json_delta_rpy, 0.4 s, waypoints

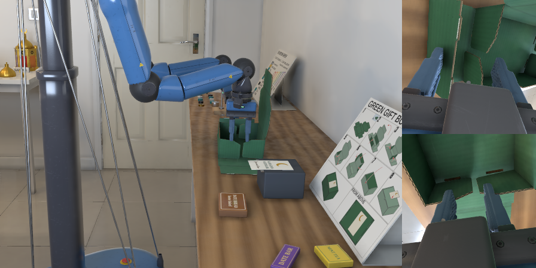R 476 -127 878, -1 0 -100, 99 -14 -1, 41. L 516 144 881, 20 -50 -85, -13 -87 48, 70. Base. Camera 169 -1616 1304, 12 96 -27, 99 -11 2

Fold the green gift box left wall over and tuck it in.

{"right": {"position": {"x": 1.8, "y": -2.6, "z": -12.8}, "rotation": {"roll": 0.0, "pitch": -0.7, "yaw": 0.0}}, "left": {"position": {"x": -6.2, "y": -51.5, "z": 4.5}, "rotation": {"roll": 3.4, "pitch": -7.4, "yaw": 3.0}, "grip": 0.52}, "base": {"forward": 0.0, "left": -0.1, "turn_left": 0.0}}
